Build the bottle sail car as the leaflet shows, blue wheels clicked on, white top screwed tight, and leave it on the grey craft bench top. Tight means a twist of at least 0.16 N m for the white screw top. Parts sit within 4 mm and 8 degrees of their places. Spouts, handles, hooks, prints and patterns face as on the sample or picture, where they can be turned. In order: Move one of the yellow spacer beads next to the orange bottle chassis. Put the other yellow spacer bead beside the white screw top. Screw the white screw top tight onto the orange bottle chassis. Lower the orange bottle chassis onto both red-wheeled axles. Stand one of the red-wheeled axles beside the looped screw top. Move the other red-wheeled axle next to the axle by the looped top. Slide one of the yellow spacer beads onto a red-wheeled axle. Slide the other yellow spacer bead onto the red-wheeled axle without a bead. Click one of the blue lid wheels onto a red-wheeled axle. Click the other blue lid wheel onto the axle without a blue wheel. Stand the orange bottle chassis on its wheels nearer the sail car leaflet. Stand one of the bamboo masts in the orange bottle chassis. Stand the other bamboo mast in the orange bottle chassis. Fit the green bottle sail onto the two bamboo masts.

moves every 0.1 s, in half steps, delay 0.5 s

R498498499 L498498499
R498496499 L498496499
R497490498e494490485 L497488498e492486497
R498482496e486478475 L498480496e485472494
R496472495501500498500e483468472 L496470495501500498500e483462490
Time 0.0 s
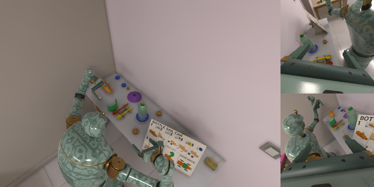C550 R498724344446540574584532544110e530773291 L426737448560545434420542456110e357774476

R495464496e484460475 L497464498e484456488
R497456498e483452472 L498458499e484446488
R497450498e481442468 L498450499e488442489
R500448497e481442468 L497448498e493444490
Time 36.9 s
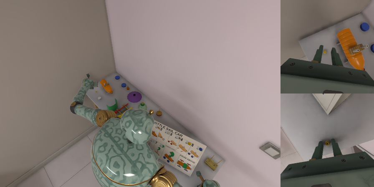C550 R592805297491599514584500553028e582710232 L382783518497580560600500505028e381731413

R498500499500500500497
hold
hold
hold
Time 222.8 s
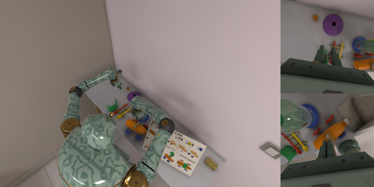C550 R491764410499600500550500414003e533692353 L452753483523596518563500422024e380712434

R501542499
hold
R503538497
R503526497
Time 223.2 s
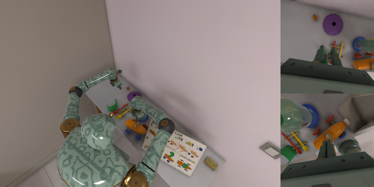C550 R491764410499600501550501414003e533692353 L452752483523596519563500422024e380712434

R503514497
R501508499
R500502497
hold
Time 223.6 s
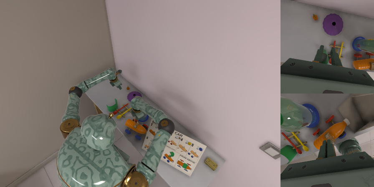C550 R491764410499600501550501414003e533692354 L452752483523596519563500422024e380712434

R499502499
hold
hold
R500502500500500500517
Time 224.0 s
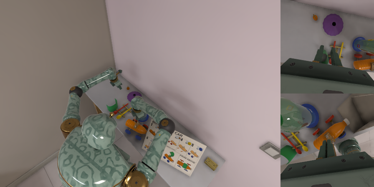C550 R491764410499600500550500414003e534692353 L452753483523596518563500422024e380712434

hold
hold
R500502497
hold
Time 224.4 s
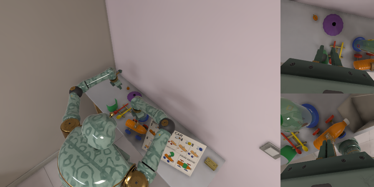C550 R491764410499600500550500414003e533692353 L452753483523596518563500422024e380712434

hold
R500500500
R500492500
R500480500
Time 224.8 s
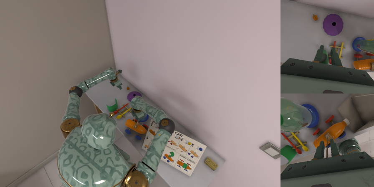C550 R491764410499600500550500414020e533692353 L452753483523596518563500422024e380712434

R500458497
R500440497
R499424499e497452489
R500416500e491446486
R499416499500504500500
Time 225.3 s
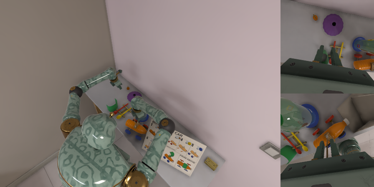C550 R491763410499600500550500414020e533692353 L452753483523596518563500422024e380712434

R496424499500510500500
R490440499501522501500
R484460496503532503500
R480478495502546504500
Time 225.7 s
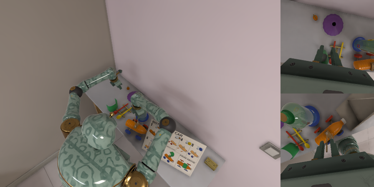C550 R491754410499600500550500414020e533685352 L452753483523596518563500422024e380712434

R476492494502554504503
R474498495502558504500e480470492
R472500495503560506500e480470492
R472502495504562504500e490486496
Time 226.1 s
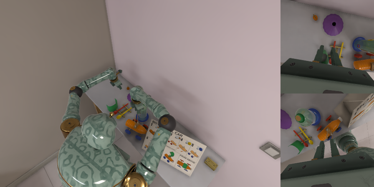C550 R490736409499600501543501410020e531675349 L452753483523596518563500422024e380712434

R473502494504562504500e493488496
R473502494503562506500e487484496
R473502494503560506503e487488499
R473504494502560504500e486490500
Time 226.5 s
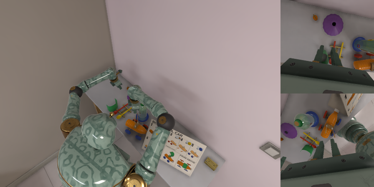C550 R485733408496600503508503400023e528669347 L452753483523596518563500422024e380712434

R474506495502560504500
R474506495503560506500e483486498
R474504495504560504500e482488499
R477504495503554503500e479488499
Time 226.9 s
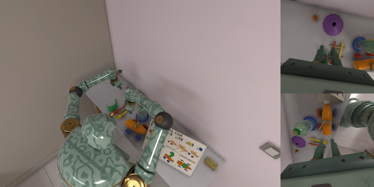C550 R479734408495600507462505407023e525665347 L452753483523596518563500422024e380712434

R480504495502546504500e485494502
R486504495502534504500e493498502
R491502497501522501500
R496502499501510501500
